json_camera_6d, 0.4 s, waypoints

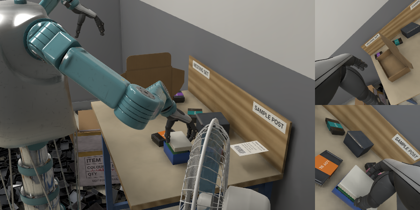R 77 123 1295, -7 90 43, 95 -8 32, 66, tips 15 7 124, 21 88 125, 4 89 125. L -305 -318 1574, 0 92 40, -89 18 -42, 96, tips 15 12 123, 21 -106 124, 4 -106 125. Base. Camera 713, 0 -92 -40
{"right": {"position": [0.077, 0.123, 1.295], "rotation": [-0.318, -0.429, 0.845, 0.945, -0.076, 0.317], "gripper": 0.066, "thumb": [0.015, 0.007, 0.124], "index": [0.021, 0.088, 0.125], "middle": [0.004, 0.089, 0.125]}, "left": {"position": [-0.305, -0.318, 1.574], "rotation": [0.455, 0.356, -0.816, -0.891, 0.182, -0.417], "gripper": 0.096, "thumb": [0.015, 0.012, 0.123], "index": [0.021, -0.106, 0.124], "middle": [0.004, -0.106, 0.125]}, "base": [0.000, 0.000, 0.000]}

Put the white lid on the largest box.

{"right": {"position": [0.077, 0.135, 1.301], "rotation": [-0.318, -0.464, 0.827, 0.939, -0.035, 0.342], "gripper": 0.051, "thumb": [0.016, 0.037, 0.120], "index": [0.021, 0.069, 0.124], "middle": [0.004, 0.079, 0.124]}, "left": {"position": [-0.305, -0.319, 1.574], "rotation": [0.455, 0.356, -0.816, -0.891, 0.182, -0.417], "gripper": 0.096, "thumb": [0.015, 0.012, 0.123], "index": [0.021, -0.106, 0.124], "middle": [0.004, -0.106, 0.125]}, "base": [0.000, 0.000, 0.000]}
